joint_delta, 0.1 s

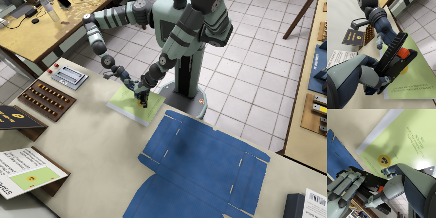R joints 80 62 95 121 43 -19 62, 409 -61 910, -2 100 -1, 5 -1 -100, 81, tips 13 -10 103, 17 86 105, 4 90 105, -10 90 102. L joints 148 -4 21 116 -15 -7 -41, 437 -8 918, -1 7 -100, -45 89 6, 19, tips 14 -24 104, 17 -56 105, 3 -55 105, -11 -53 102. Torso joints 660. Base. Camera 773 344 1606, -39 -28 -87, -49 87 -6

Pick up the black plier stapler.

R521555497492518441470500t500501500i500504498m500501500r500500501 L501501500500500498501485t500472488i500517494m501509496r500504499 B500500500
